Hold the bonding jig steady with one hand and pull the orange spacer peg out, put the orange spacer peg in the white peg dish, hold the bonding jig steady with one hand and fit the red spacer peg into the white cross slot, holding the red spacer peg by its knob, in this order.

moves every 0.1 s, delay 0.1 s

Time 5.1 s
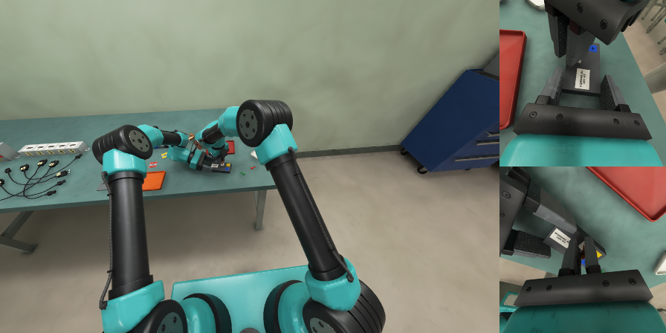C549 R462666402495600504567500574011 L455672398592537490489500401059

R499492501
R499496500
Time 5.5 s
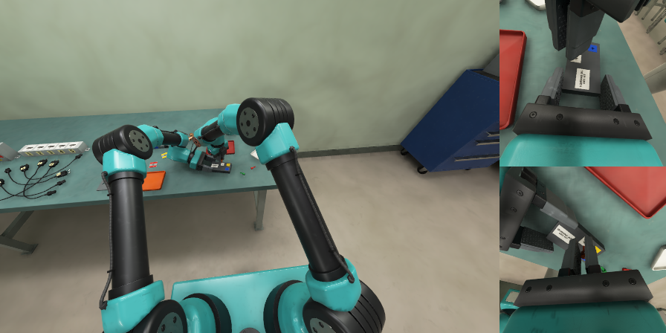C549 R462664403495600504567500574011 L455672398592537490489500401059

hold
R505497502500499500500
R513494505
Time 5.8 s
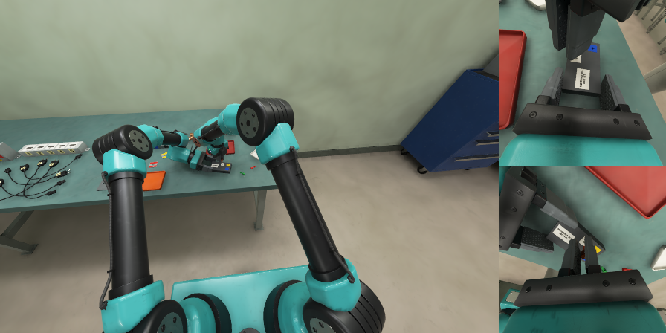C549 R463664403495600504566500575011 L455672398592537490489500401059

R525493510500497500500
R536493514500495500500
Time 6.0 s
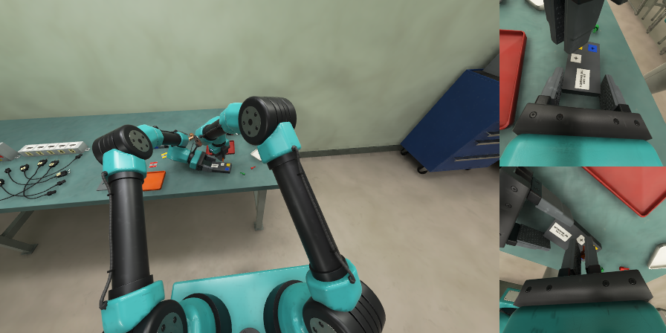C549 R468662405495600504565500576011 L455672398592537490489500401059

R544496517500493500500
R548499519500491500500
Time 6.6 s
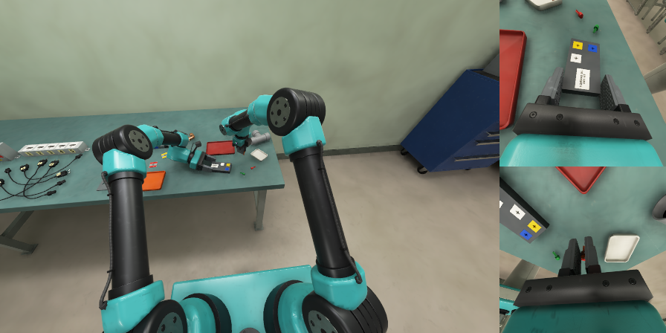C549 R496661417494600503551500586011 L455672398592537490489500401059

R538509514500491500500
R529513511500492500500
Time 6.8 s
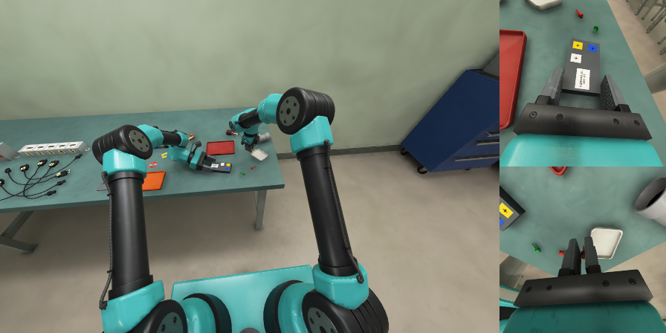C549 R507663421493600503543500590011 L455672398592537490489500401059

R518512507500494499500
R509508503500497499500
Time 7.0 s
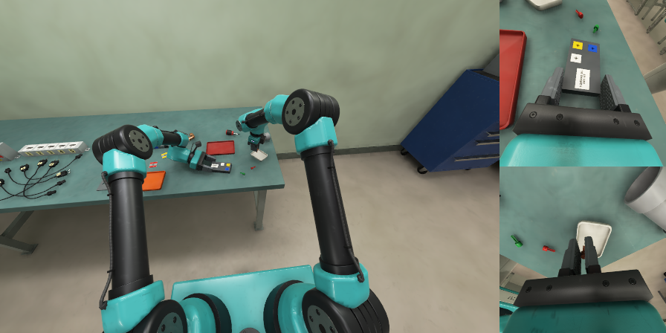C549 R511665423493600502539500592011 L455672398592537490489500401059

R503504501
hold
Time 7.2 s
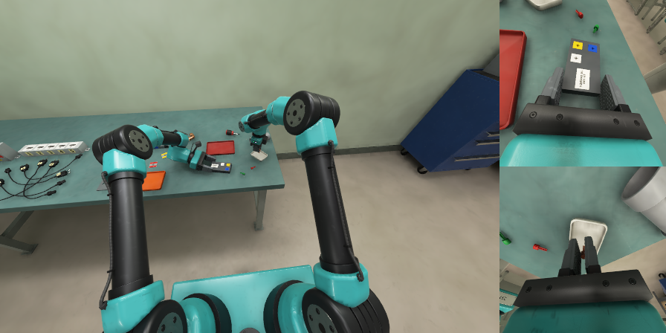C549 R513667423494600502538500593011 L455672398592537490489500401059

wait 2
R499501500
R500503500
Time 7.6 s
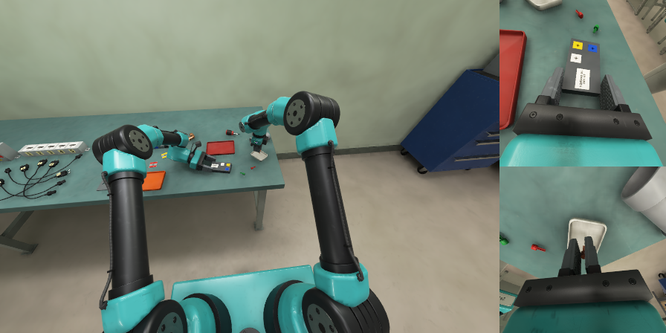C549 R513667423494600502538500593011 L455672398592537490489500401059

R500505500
R500507500
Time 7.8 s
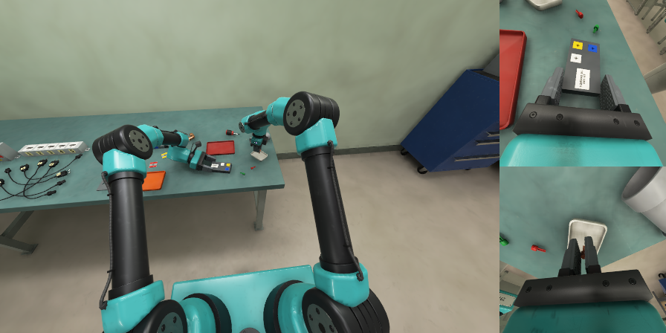C549 R513668423494600502538500593011 L455672398592537490489500401059

R500508500
R500507500
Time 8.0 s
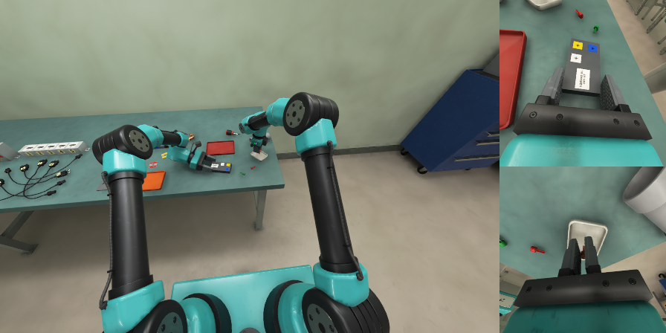C549 R513669423494600502538500593011 L455672398592537490489500401059

R500505500
R500503500500499500513
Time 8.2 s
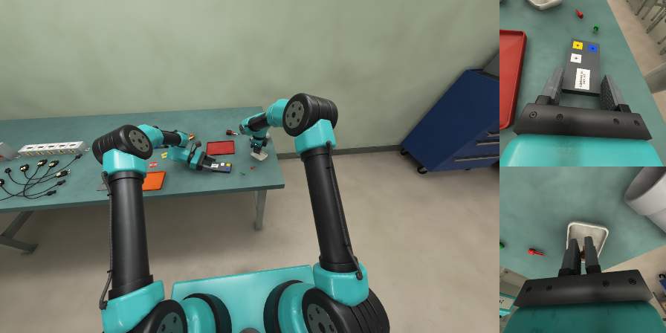C549 R513671423494600502538500593011 L455672398592537490489500401059

hold
hold
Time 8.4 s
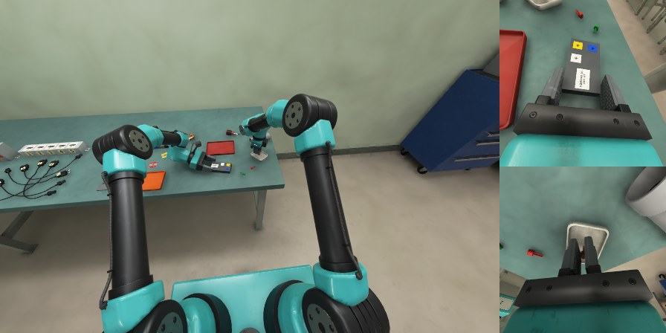C549 R513671423494600502537500593011 L455672398592537490489500401059

hold
hold
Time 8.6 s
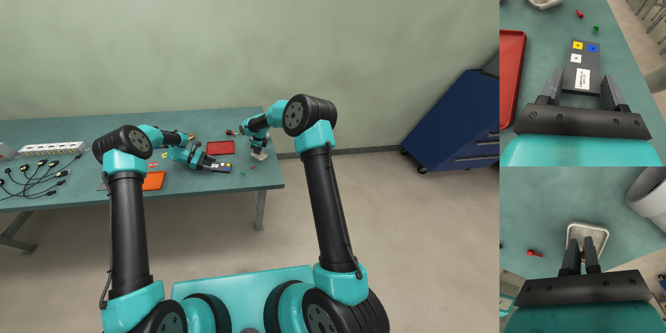C549 R513671423494600502537500593018 L455672398592537490489500401059

hold
hold
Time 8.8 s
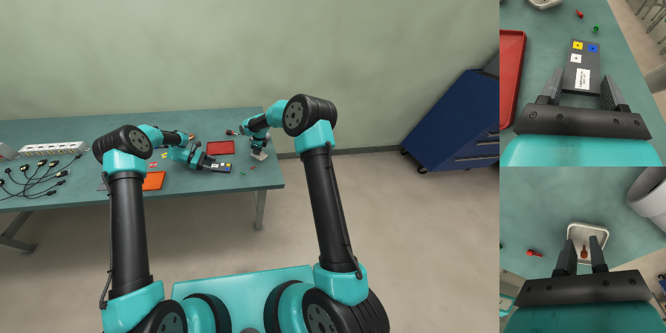C549 R513671423494600502537500593024 L455672398592537490489500401059

hold
R500495499500499500500
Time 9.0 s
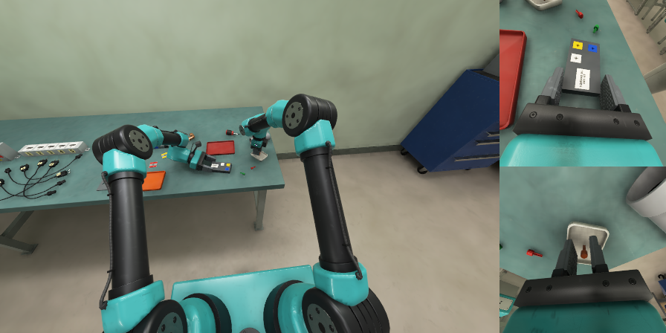C549 R513671423494600502537500593024 L455672398592537490489500401059

R499490498500495500500
R496487491500486499500
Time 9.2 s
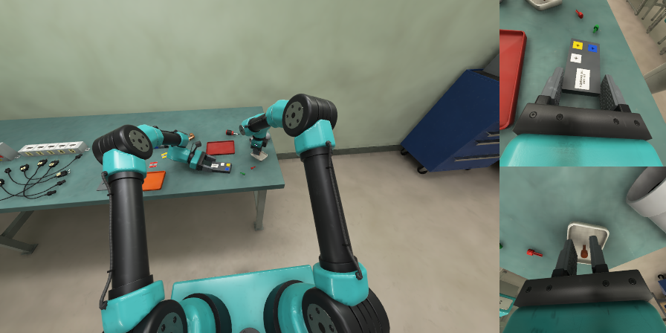C549 R513669423494600502535500594024 L455672398592537490489500401059

R493487482500477498500
R489490471500469498500
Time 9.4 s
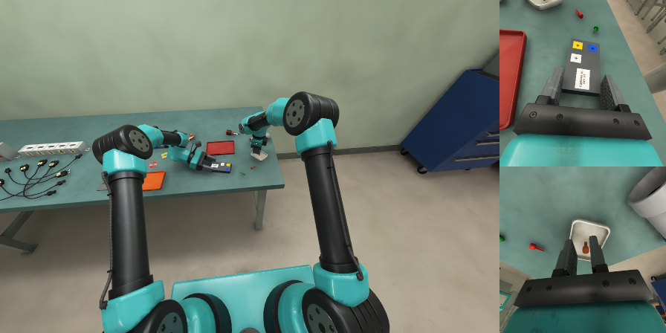C549 R511667420495600502522500597024 L455672398592537490489500401059

R486497463500464498500
R485501460500463498500
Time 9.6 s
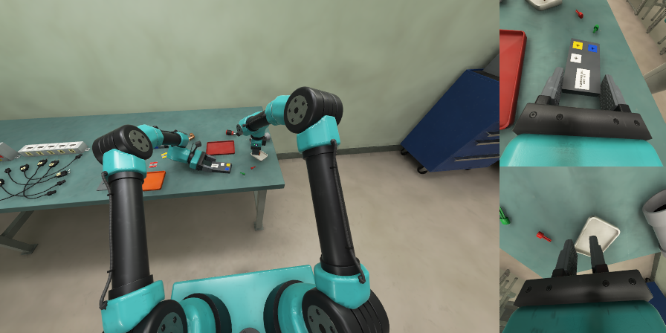C549 R508665411496600501490499599024 L455672398592537490489500401059

R486504462500465497500
R489509468500472498500
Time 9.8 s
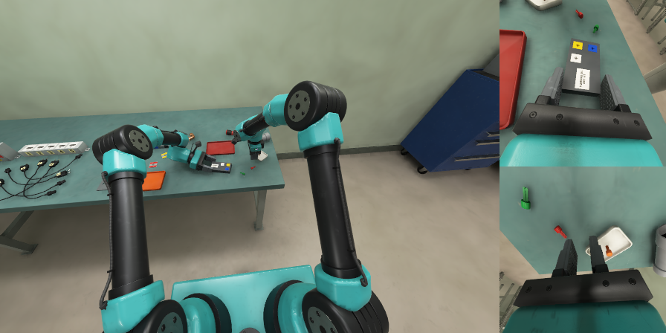C549 R506666404498600500469499595024 L455672398592537490489500401059

R491514477500480499500
R495513487500489499500
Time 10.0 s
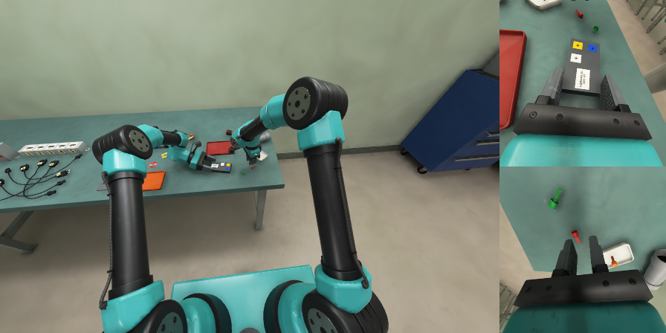C549 R503669397500600500449499586024 L455672398592537490489500401059

R497509493500496500500
R499504497499499500500
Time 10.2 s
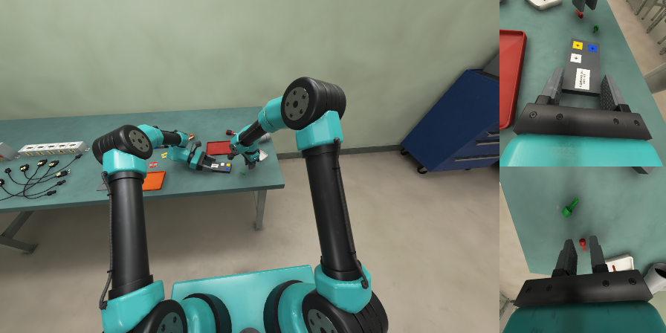C549 R503671396500600501446500584024 L455672398592537490489500401059

hold
R500500501500500500500
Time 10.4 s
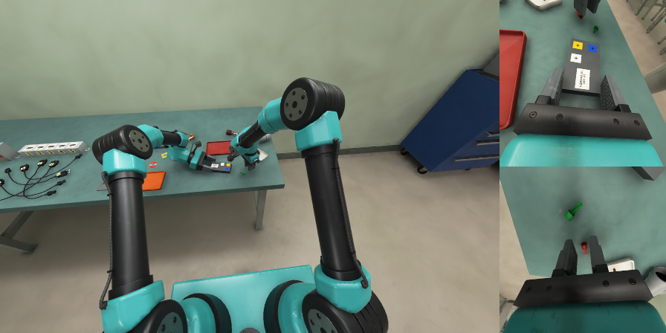C549 R502671395500600500445500584024 L455672398592537490489500401059

hold
hold
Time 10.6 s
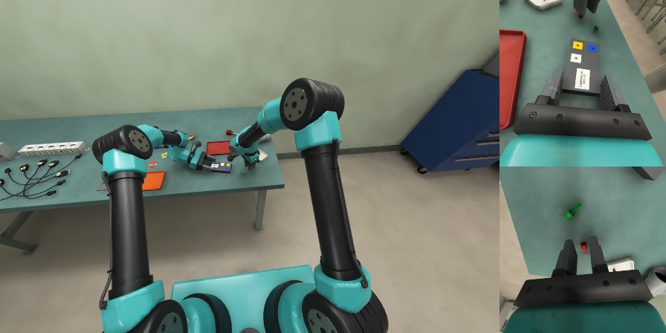C549 R502671395500600500445500584024 L455672398592537490489500401059

hold
R500502500500501500495
R500505500
R500507500
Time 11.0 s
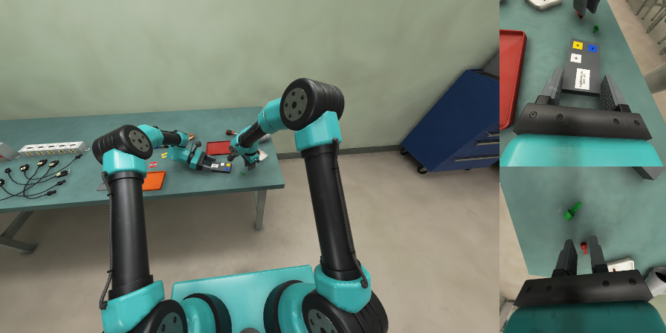C549 R502672395500600500446500584019 L455672398592537490489500401059

R500509500
R500509500
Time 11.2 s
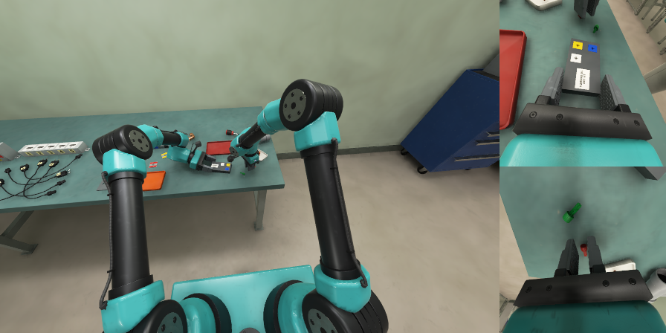C549 R502674395500600500446500584019 L455672398592537490489500401059

R500508501500501500500
R500505501
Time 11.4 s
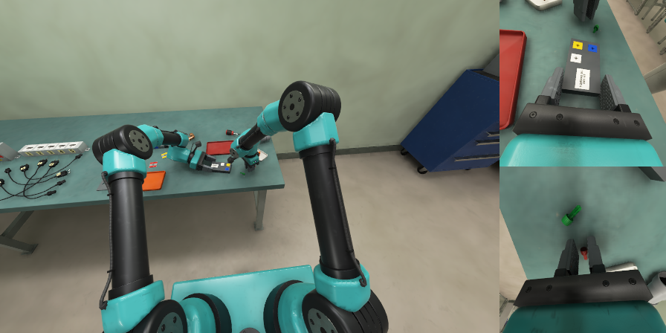C549 R502676395500600500446500584019 L455672398592537490489500401059

R500503500
hold
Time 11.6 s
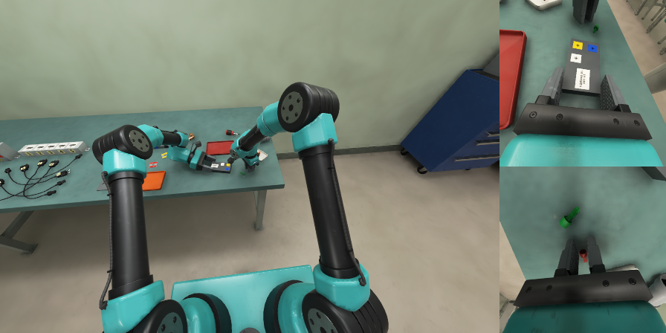C549 R502677395500600500447500585019 L455672398592537490489500401059

hold
hold
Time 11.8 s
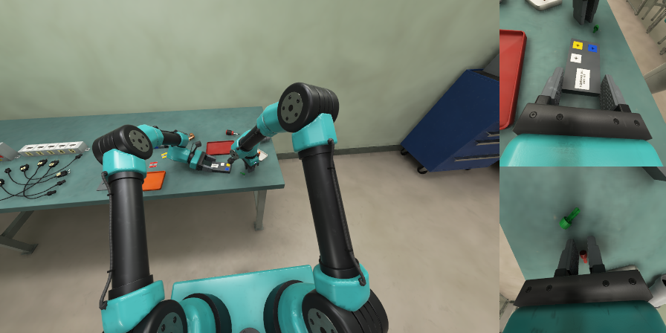C549 R502677395500600500447500585019 L455672398592537490489500401059

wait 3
R500499499500500500497
R500499499500500500496
R500500500
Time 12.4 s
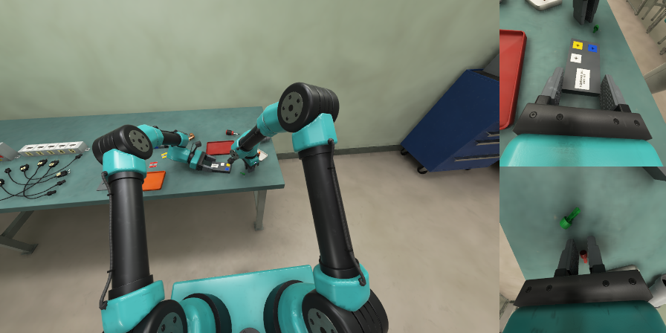C549 R502677395500600500447500585015 L455672398592537490489500401059

R500500500500500500497
hold
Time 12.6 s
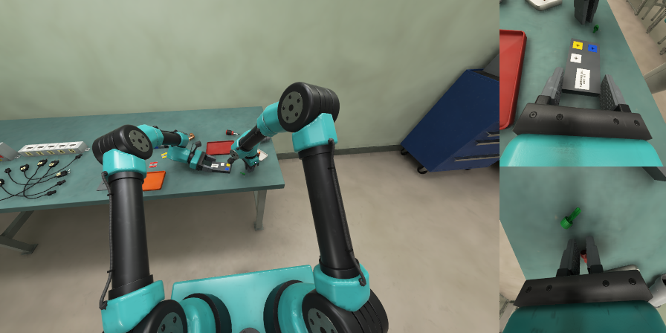C549 R502677395500600500447500585012 L455672398592537490489500401059

R500500500500500500497
hold
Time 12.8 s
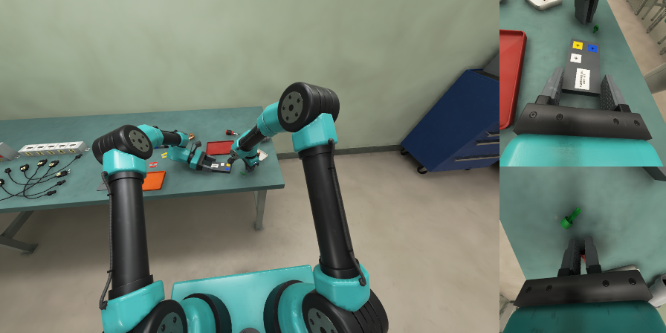C549 R502677395500600500447500585011 L455672398592537490489500401059

hold
hold
R500497500
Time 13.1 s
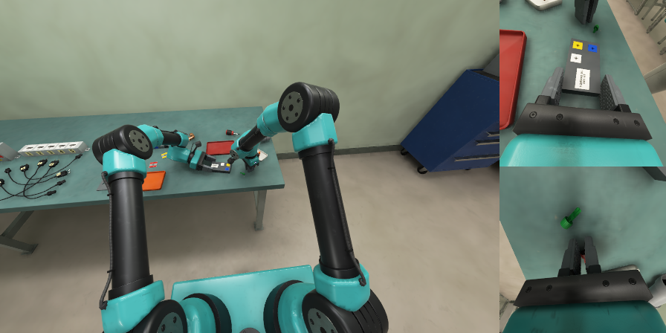C549 R502677395500600500447500585011 L455672398592537490489500401059

R500493500
R500489500
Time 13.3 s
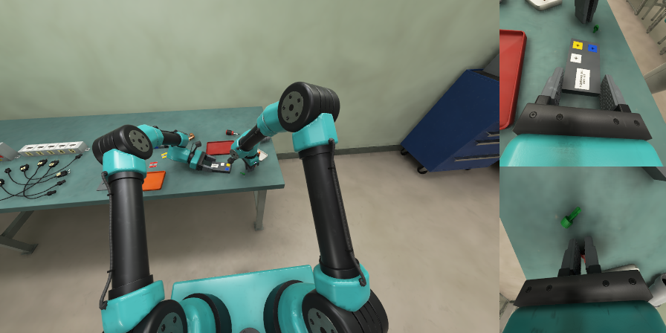C549 R502675395500600500447500584011 L455672398592537490489500401059

R500487500
R500489500
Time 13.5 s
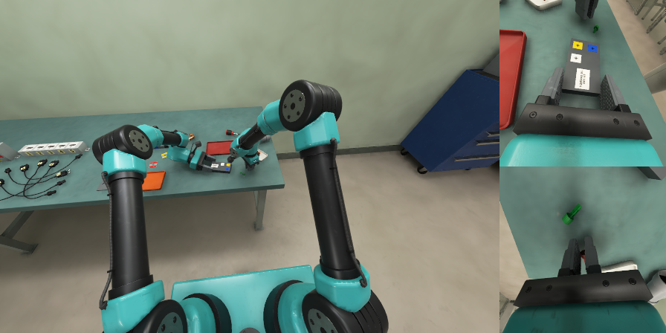C549 R502672395500600500447500585011 L455672398592537490489500401059

R500493500
hold
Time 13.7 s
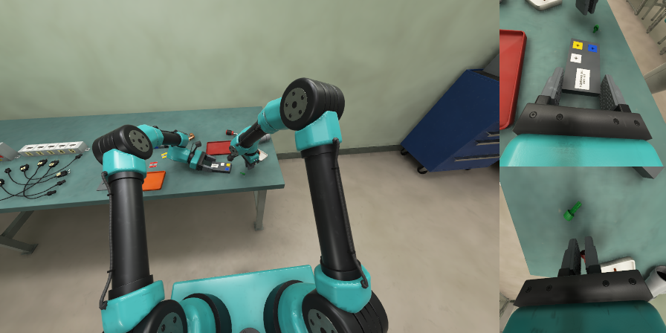C549 R502671395500600500447500585011 L455672398592537490489500401059

hold
R500500500
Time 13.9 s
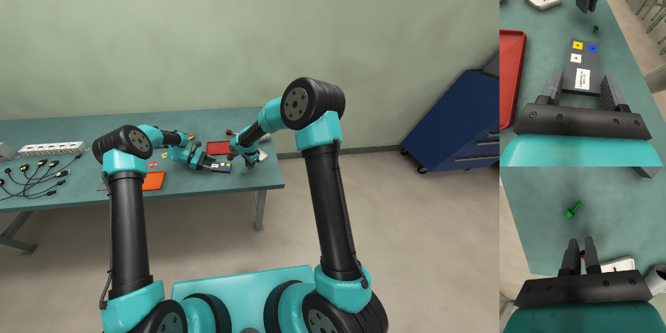C549 R502671395500600500447500585011 L455672398592537490489500401059

hold
R499499500500499500500
R495495498498497501500
R488490495496493503500
